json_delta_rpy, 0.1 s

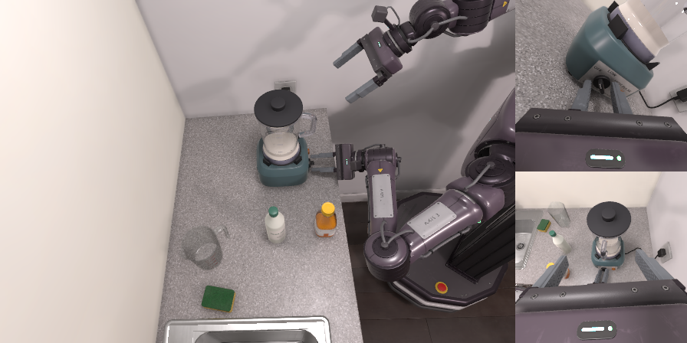R 461 261 383, 52 55 -66, 73 -68 0, 110. L 496 308 43, 85 44 -30, 53 -61 59, 31. Camera 183 831 977, 40 -35 -85, -76 -64 -10

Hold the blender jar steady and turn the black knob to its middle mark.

{"right": {"position": {"x": 5.6, "y": 5.3, "z": -15.9}, "grip": 0.64}}
